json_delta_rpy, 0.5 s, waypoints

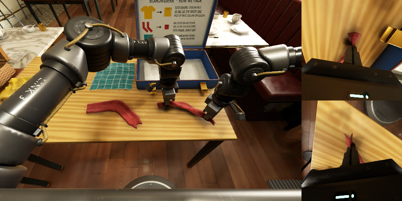R 434 -264 44, 4 3 -100, -67 74 0, 3. L 518 -79 43, 1 -5 -100, 100 9 0, 3. Base. Head 0 52. Camera 125 0 557, 61 0 -79, 0 -100 0

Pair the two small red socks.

{"right": {"position": {"x": -7.4, "y": 24.3, "z": 41.2}, "rotation": {"roll": 0.0, "pitch": 0.6, "yaw": 0.4}}, "left": {"position": {"x": -9.3, "y": 24.4, "z": 41.2}, "rotation": {"roll": 0.0, "pitch": 0.1, "yaw": 0.0}}}
